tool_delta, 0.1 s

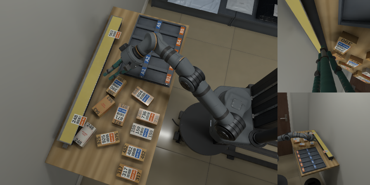R -153 990 458, -74 63 -25, 59 78 22, 26. Camera 1028, 0 94 34, 100 0 0

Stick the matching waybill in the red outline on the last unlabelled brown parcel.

R544523475498512510500
